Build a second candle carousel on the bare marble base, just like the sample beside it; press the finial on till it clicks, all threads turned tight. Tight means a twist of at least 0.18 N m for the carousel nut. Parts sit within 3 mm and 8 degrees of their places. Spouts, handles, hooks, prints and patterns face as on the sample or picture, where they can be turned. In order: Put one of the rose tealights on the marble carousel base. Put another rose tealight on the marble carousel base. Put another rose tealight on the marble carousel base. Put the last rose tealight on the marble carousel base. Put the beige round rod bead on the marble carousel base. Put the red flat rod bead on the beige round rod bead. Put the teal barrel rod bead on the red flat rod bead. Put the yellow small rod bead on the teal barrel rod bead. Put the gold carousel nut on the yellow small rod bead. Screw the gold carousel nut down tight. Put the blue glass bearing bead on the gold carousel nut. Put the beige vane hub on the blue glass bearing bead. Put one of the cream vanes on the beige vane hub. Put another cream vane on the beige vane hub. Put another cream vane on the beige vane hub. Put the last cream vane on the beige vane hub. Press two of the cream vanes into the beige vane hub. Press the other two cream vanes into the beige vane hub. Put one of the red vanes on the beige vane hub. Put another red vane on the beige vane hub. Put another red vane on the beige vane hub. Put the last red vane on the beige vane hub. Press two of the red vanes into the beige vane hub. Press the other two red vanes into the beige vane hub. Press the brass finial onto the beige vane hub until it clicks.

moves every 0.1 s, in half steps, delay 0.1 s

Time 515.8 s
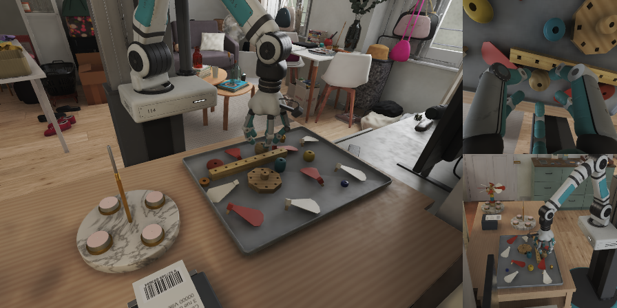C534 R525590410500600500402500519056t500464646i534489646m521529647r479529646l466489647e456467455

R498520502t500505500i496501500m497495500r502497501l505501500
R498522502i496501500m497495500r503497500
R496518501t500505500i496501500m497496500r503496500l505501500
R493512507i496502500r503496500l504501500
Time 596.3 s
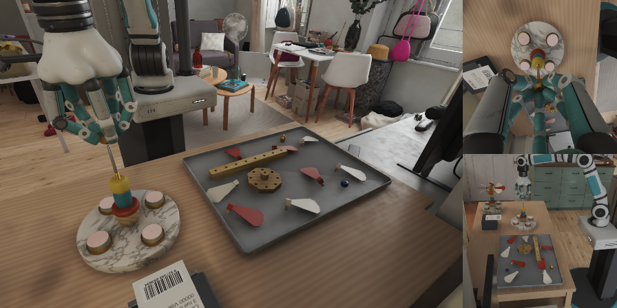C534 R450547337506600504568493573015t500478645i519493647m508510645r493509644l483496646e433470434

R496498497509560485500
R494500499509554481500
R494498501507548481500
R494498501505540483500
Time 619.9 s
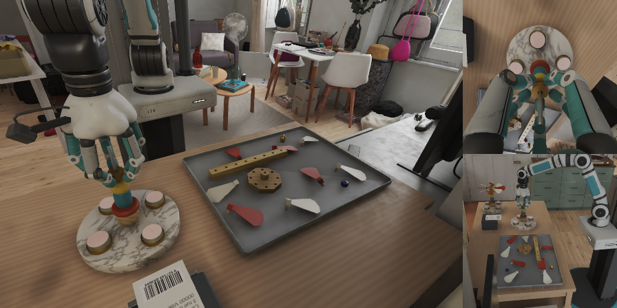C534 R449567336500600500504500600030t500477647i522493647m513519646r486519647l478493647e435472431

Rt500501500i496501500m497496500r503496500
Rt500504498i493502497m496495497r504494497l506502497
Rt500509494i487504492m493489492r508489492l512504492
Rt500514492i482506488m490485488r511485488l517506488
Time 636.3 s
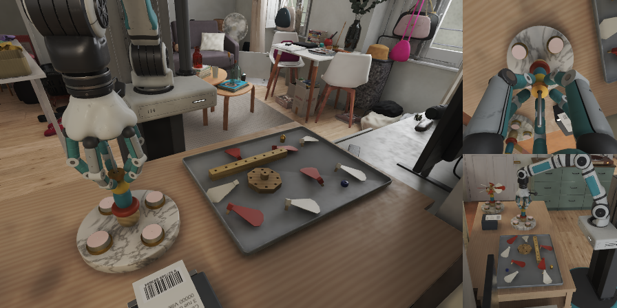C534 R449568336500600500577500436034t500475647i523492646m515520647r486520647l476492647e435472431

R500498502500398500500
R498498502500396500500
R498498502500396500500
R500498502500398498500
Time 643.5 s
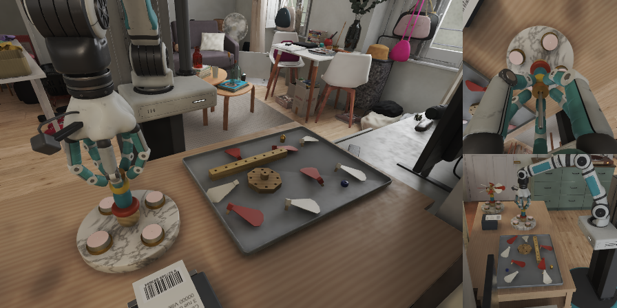C534 R449568336500600500446500584033t500476646i523491646m515519647r487520647l477493646e435472431

R500498500500398500500t500499500m499501500r499500500
R500498502500398500500
R500498502500398500500
R498498502500396498500
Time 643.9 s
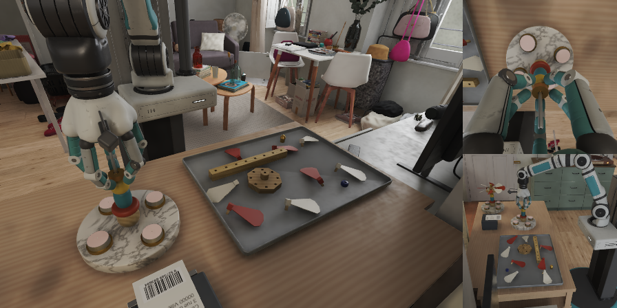C534 R449568336500600500402499521034t500475646i523492647m514520647r486520647l477493646e435472431

R498498502500396498500
R498498502500398500500
R500498502500398500500
R500498502500398500500
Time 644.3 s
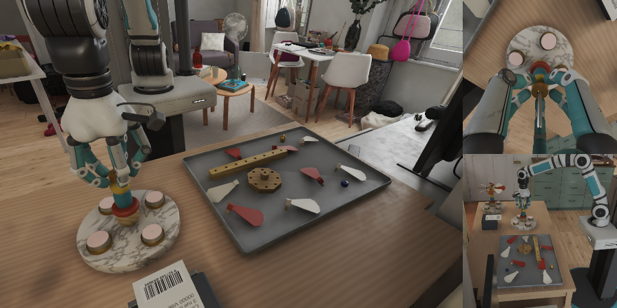C534 R449568336500600500411500454034t500475646i523492647m514520647r486520647l477493646e435472431

R500498502500398500500
R500498502500396500500
R498498500500396500500
R498498500500398500500
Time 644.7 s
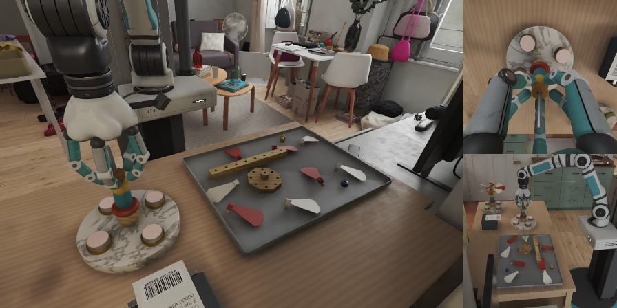C534 R449568336500600500470500405034t500475646i523492647m514520647r486520647l477493646e435472431

R498498502500398500500
R500498502500398500500
R500498502500398500500
R500498502502398500500
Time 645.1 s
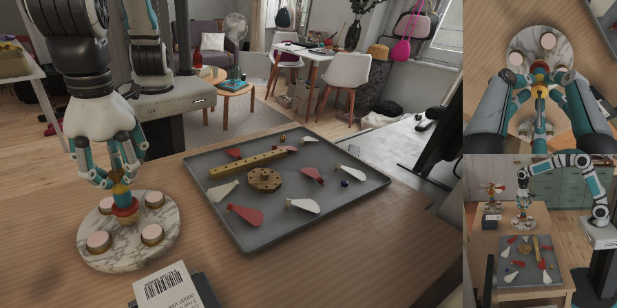C534 R449568336500600500546500411034t500475646i523492647m514520647r486520647l477493646e435472431

R498498502502398500500
R498500502500396500500
R500500502500396500500
R500498502500398500500
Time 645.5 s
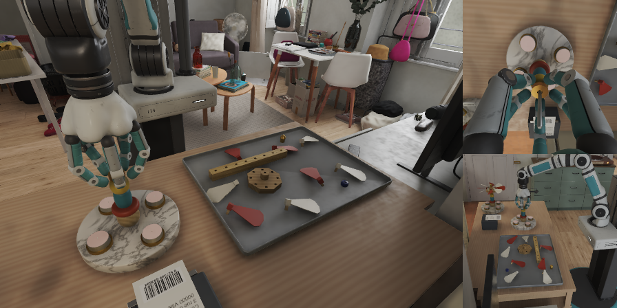C534 R449568336500600500595500470034t500475646i523492647m514520647r486520647l477493646e435472431

R500498502500398498500
R498498502500398498500
R498498502500398500500
R500498502500396500500
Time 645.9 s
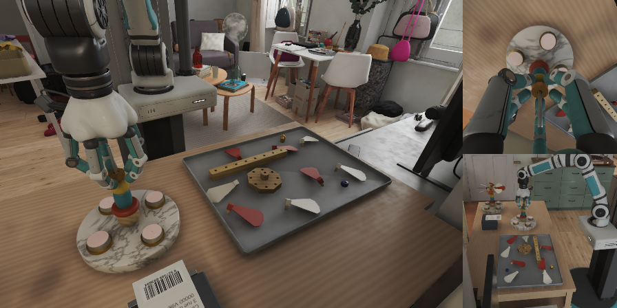C534 R449568336500600500589500545034t500475646i523492647m514520647r486520647l477493646e435472431

R500498502500396500500
R500498502500398500500
R500498502500398500500
R498498502500420500500
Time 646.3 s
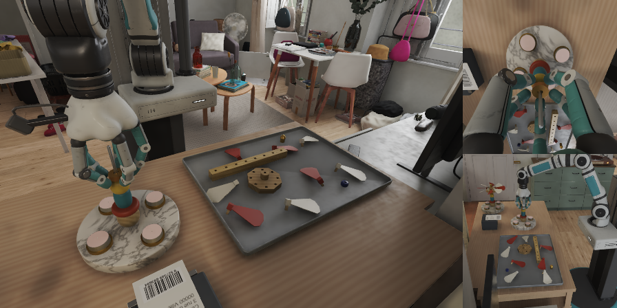C534 R449568336500600501521500598034t500475646i523492647m514520647r486520647l477493646e435472431

R498498502500462500500
hold
hold
Rt500501500i498501500m499498500r501498500l501500500
Rt500505500i495502500m497496500r503496500l505501500
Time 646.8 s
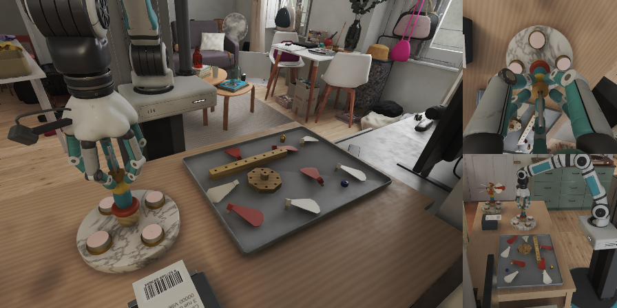C534 R449568336499600501504500600034t500475646i523492647m514520647r486520647l477493646e435472431

Ri495502500m497496500r503496500
Rt500505500i495502500m497495500r503496500l505502500
Rt500505500i496502500m500499500r503496500l504502500
Rt500503498i494502496m496494496r503495497l505502497
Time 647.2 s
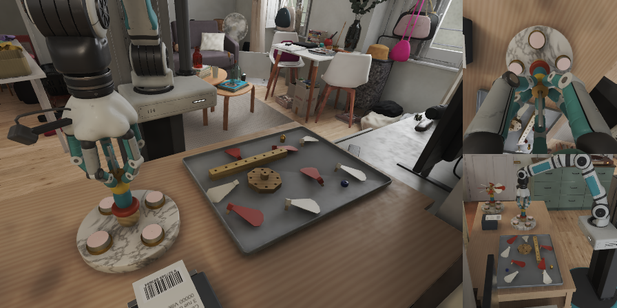C534 R449568336499600500505500600024t500480647i519494648m512517648r489516647l481494647e435472431

Rt500507496i489504493m492489493r506491494l511503494
Rt500508495i487504492m491488492r507490493l512504493
R500498502498508498500m492489493
R500498502498544500500
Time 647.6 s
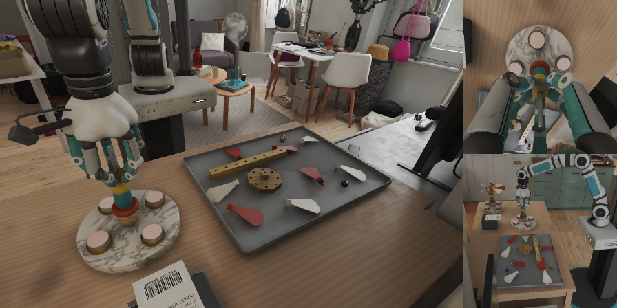C534 R449568336500600500505500600022t500481646i518494646m511516647r490515646l483494646e435472431

R500498500500582500500r506491494
R498498500500598500500i488506493m492489493r505489494l512502494
R498498502500602500500t500510495i488510492m490489492r503486493l514499493
R500498502500604500500t500510494i488514491m487490491r501482491l517497491
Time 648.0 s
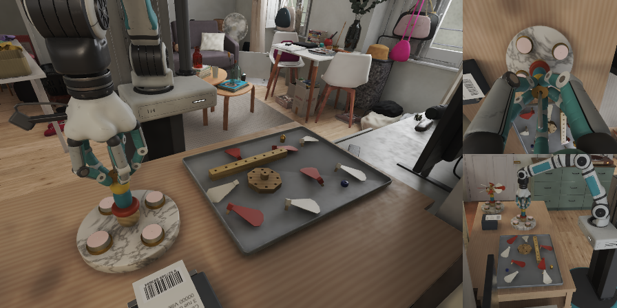C534 R449568336500600500561500579022t500481646i515489645m513513646r494518646l482499646e435472431

R500496500500604500500t500511494i488515491m486490491r501481491l518495491
R500496500500604500500i489516491m485491492r500480491l518494491
R500496502500600500500i489518491m485492492r499480491l518493491
R500496502500576500500
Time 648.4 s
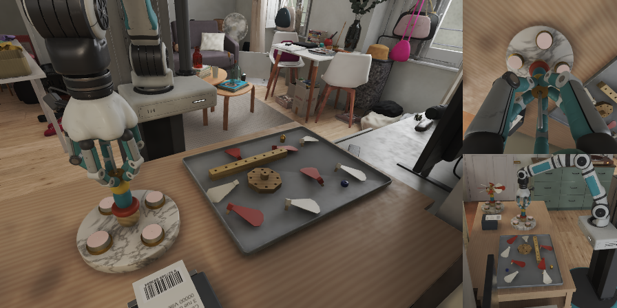C534 R449568336500600500599500514021t500481646i515488645m514512646r491515645l482499645e435472431

R500498502500468500500i490522491m480493490l519492490
Ri489515491m480494490l516503491
Ri487508492m481494491r507483490l514507491
Ri486502493m484492491r510485490l513511492
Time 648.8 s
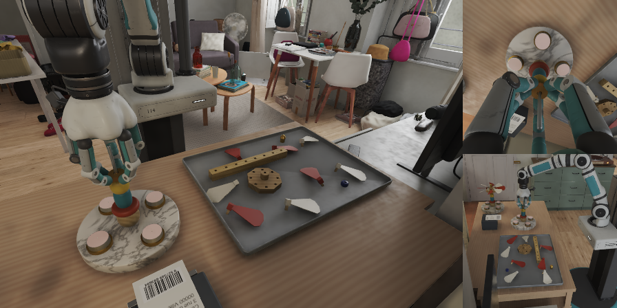C534 R449568336500600501598500519021t500482645i518500645m512513646r486514646l486488645e435472431

Ri486500493m484492491l513512492
R502498498500506500500
R502498498500518500500i486499493r511486490l513513491
R502498498498528500500
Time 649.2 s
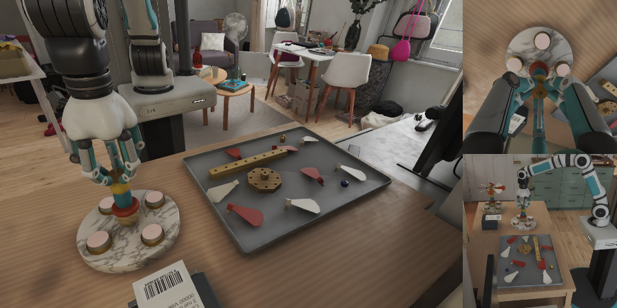C534 R449568336500600501599500513021t500482645i517498645m512513646r487514646l485489645e435472431

R502498498498532500500i486499493m483493491r511486490l513514491
R502498500500534500500
R502500498500534500500i486499494m480495491r509484490
R502500498500532500500
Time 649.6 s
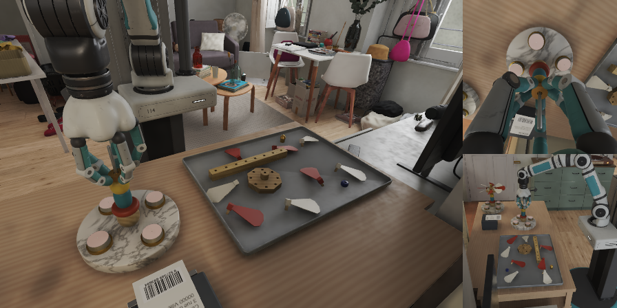C534 R449568336500600501600500491022t500482645i517496645m514512646r490517646l483493646e435472431

R502500498500532500500
R500500498500528500500i488503493r508480488l516509490
Ri487506492m490489491r505480489l517509489
Ri487507492m491488492r503481490l518508489
